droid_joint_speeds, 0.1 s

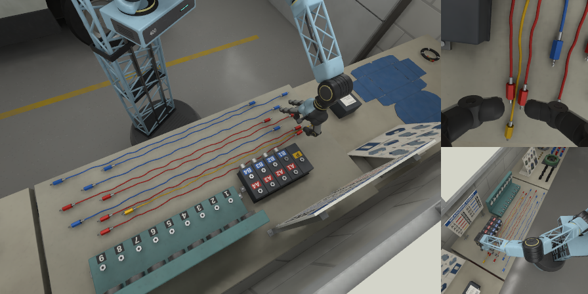R joints -30 75 -50 71 -118 -63 -3, 869 86 90, -4 7 -100, -91 42 7, 22, tips 0 -24 158, 30 116 165, 0 22 160, -30 125 157. Torso joints 723. Base. Camera 796 -588 907, -19 40 -89, 84 54 6

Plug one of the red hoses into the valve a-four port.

[0.00, 0.01, 0.01, 0.02, 0.01, 0.02, -0.02, 0.85, 0.000, 0.000, 0.000, 0.000, 0.000, 0.000, 0.000, 0.000, 0.000, 0.000, 0.000, 0.000, 0.000, 0.000, 0.000, 0.00]
